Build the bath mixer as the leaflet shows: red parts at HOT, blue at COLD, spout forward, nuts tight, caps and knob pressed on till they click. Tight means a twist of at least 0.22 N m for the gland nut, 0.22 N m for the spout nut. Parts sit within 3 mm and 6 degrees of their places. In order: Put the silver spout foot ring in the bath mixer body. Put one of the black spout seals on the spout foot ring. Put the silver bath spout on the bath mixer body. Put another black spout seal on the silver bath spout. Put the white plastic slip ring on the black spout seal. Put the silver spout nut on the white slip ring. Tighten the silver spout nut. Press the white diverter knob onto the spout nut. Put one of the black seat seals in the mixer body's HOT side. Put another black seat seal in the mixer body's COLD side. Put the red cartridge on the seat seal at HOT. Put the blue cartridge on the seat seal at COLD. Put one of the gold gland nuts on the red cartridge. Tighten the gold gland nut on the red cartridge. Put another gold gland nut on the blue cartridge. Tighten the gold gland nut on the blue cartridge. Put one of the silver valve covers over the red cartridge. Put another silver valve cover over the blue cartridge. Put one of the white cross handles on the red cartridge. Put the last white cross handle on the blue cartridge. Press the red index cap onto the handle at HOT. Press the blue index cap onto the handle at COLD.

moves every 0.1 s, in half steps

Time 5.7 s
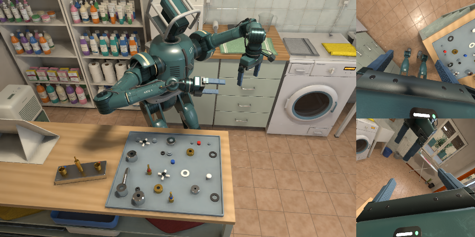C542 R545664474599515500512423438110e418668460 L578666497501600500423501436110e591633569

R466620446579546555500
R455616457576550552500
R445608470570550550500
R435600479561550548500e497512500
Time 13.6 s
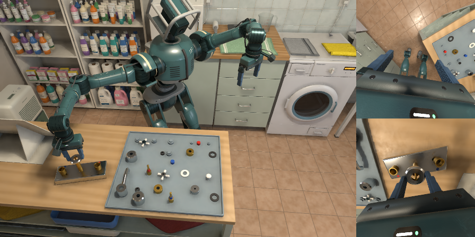C542 R381719423500600500402500483049e378670498 L578666497501600500423501436110e591634569

R500524500
R499520502
R500526500
R500538500
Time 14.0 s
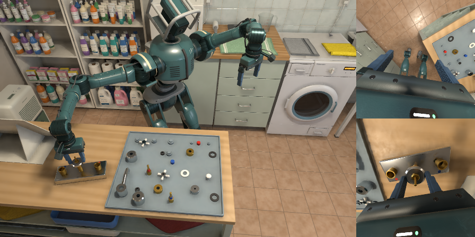C542 R381724423500600500402500483049e378670498 L578667497501600500423501436110e591634569

R500546500
R500546500
R502536501
R500522500
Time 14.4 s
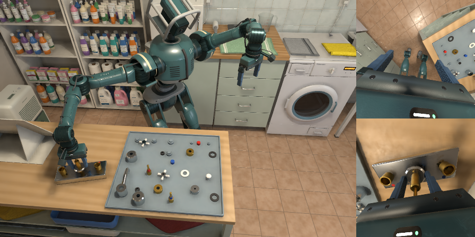C542 R381734423500600500402500483049e378670498 L578667497501600500423501436110e591634569

R500510500
hold
hold
R500500500500502500514
R500500500500502500509
